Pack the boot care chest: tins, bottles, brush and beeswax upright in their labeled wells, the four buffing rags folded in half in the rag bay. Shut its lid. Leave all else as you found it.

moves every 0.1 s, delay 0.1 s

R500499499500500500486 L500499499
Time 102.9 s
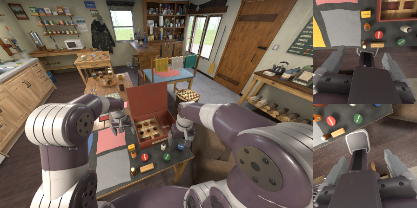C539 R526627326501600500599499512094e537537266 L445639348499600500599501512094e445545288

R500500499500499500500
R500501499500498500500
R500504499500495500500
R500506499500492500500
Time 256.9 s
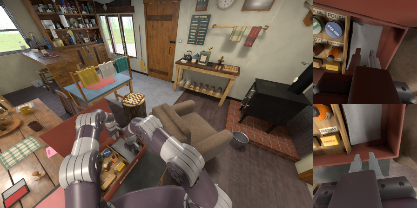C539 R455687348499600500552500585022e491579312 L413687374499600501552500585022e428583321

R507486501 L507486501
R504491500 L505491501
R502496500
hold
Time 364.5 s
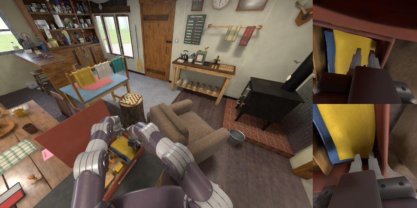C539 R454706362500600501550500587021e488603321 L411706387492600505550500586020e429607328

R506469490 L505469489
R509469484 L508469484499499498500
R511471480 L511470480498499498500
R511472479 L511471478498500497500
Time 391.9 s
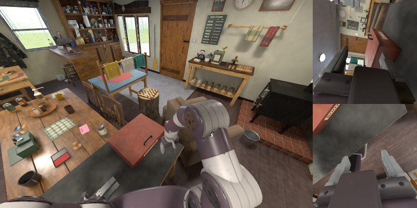C539 R516666337500600500592500539080e527552299 L438678296562500578500600500080e387612250

hold
hold
hold
hold
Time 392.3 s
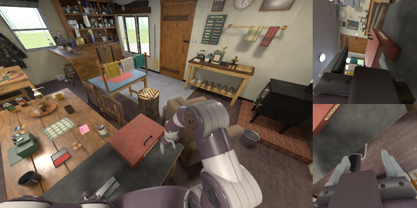C539 R516666337500600500592500539080e527552299 L438679297562500578500600500080e387612250

hold
hold
hold
hold
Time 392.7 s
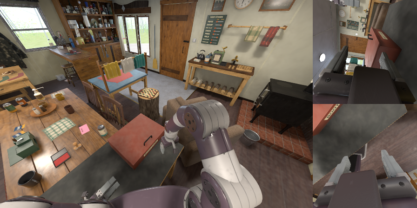C539 R516666337500600500592500539080e527552299 L438679297562500578500600500080e387612250

done
